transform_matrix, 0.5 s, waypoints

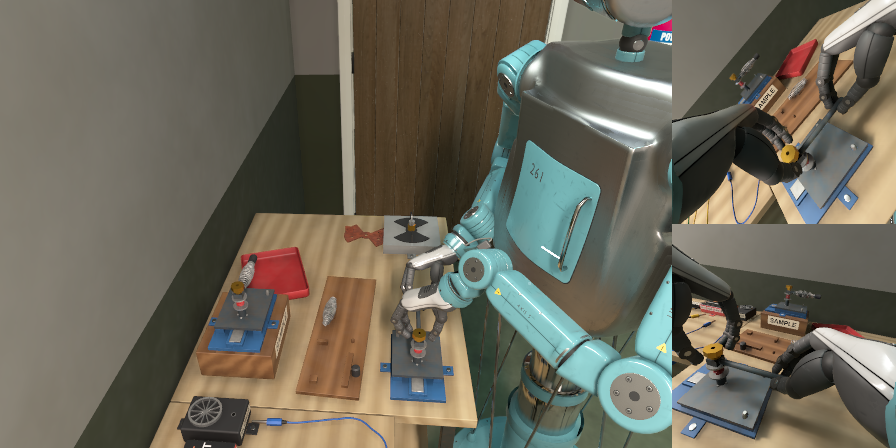R 294 -125 87, 34 48 -81, 89 -43 12, 3, tips 16 37 125, 24 56 125, 7 55 126. L 335 -22 108, -1 -1 -100, -82 58 0, 32, tips 15 -24 124, 24 -70 125, 6 -70 126. Base. Camera 657 649 825, -20 -82 -53, -97 25 -3
right matrix: 0.296 0.894 0.336 0.294 0.764 -0.433 0.479 -0.125 0.574 0.115 -0.811 0.087; gripper: 0.003; thumb: 0.016 0.037 0.125; index: 0.024 0.056 0.125; middle: 0.007 0.055 0.126
left matrix: -0.578 -0.816 -0.009 0.335 -0.816 0.578 -0.011 -0.022 0.014 0.001 -1.000 0.108; gripper: 0.032; thumb: 0.015 -0.024 0.124; index: 0.024 -0.070 0.125; middle: 0.006 -0.070 0.126
base: 0.000 0.000 0.000

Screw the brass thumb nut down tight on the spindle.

right matrix: 0.297 0.894 0.337 0.294 0.764 -0.434 0.478 -0.125 0.573 0.116 -0.811 0.087; gripper: 0.001; thumb: 0.017 0.047 0.122; index: 0.023 0.052 0.124; middle: 0.006 0.049 0.123
left matrix: -0.480 -0.877 -0.004 0.335 -0.877 0.480 -0.002 -0.021 0.004 0.002 -1.000 0.107; gripper: 0.031; thumb: 0.016 -0.024 0.124; middle: 0.006 -0.071 0.125
